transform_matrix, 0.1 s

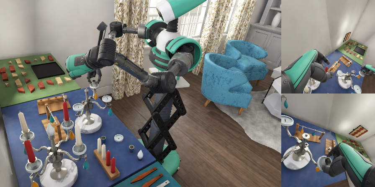R 469 -51 263, 1 4 -100, 99 -16 1, 19, tips 16 23 124, 15 69 126, 6 45 63, -10 43 56, -22 42 51. L 551 371 552, -13 -68 -72, -98 18 0, 14, tips 15 -26 124, 16 -68 126, 6 -43 74, -10 -40 66, -21 -39 59. Base. Camera 562 1089 891, -30 -80 -52, -95 29 9
right matrix: 0.158 0.987 0.015 0.469 0.986 -0.159 0.043 -0.051 0.045 0.008 -0.999 0.263; gripper: 0.019; thumb: 0.016 0.023 0.124; index: 0.015 0.069 0.126; middle: 0.006 0.045 0.063; ring: -0.010 0.043 0.056; little: -0.022 0.042 0.051
left matrix: -0.135 -0.983 -0.127 0.551 -0.706 0.185 -0.684 0.371 0.696 -0.002 -0.718 0.552; gripper: 0.014; thumb: 0.015 -0.026 0.124; index: 0.016 -0.068 0.126; middle: 0.006 -0.043 0.074; ring: -0.010 -0.040 0.066; little: -0.021 -0.039 0.059
base: 0.000 0.000 0.000

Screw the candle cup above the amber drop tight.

right matrix: -0.307 0.952 0.012 0.468 0.951 0.307 0.042 -0.052 0.036 0.024 -0.999 0.264; gripper: 0.021; thumb: 0.016 0.022 0.124; index: 0.015 0.072 0.126; middle: 0.006 0.044 0.067; ring: -0.010 0.043 0.059; little: -0.021 0.041 0.054
left matrix: -0.134 -0.983 -0.127 0.551 -0.706 0.185 -0.683 0.371 0.695 -0.002 -0.719 0.552; gripper: 0.015; index: 0.015 -0.068 0.126; middle: 0.006 -0.044 0.074
base: 0.000 0.000 -0.001
